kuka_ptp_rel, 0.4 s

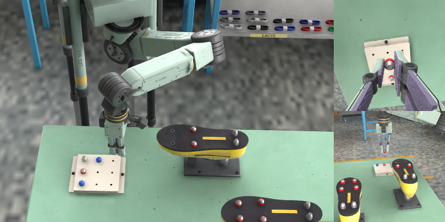R joints -40 115 73 106 61 98 -133, 634 -145 158, 0 0 -100, 88 -48 0, 15. Torso joints 554. Base. Camera 1589 -390 1460, -61 25 -76, 34 94 4

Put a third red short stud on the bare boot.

PTP_REL {A1 -12.94, A2 1.65, A3 -5.33, A4 2.03, A5 -3.65, A6 2.57, A7 -8.60}
GRIP(8.2)
SET_torso({t1 1.5})
